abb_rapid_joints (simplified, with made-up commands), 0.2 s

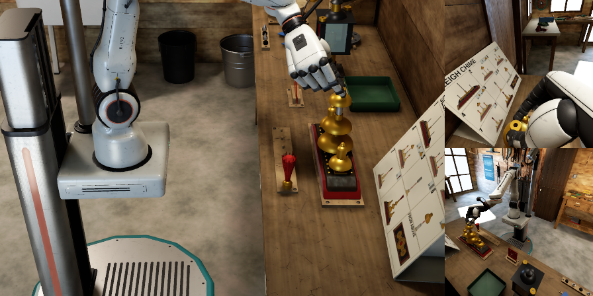R joints -16 5 107 -76 77 128, 661 -25 246, 60 -8 -80, -13 -99 0, 6, tips 21 46 176, 22 84 178, 9 64 89, -14 60 79, -31 59 72. Torso joints 440. Base. Camera 325 -1452 1040, 1 82 -57, 100 -2 -1
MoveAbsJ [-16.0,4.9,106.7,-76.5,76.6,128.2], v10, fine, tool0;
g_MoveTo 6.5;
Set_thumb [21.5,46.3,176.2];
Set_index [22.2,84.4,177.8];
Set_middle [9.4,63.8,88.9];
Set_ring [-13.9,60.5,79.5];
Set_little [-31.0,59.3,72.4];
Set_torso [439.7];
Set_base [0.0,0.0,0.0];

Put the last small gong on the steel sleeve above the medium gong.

MoveAbsJ [-16.0,5.8,108.2,-76.8,75.0,130.9], v100, fine, tool0;
g_MoveTo 0.0;
Set_thumb [22.3,60.5,171.9];
Set_index [24.2,70.2,172.9];
Set_middle [9.2,63.4,89.1];
Set_ring [-14.0,60.4,79.6];
Set_little [-30.2,58.8,73.0];
Set_base [0.0,0.1,0.0];
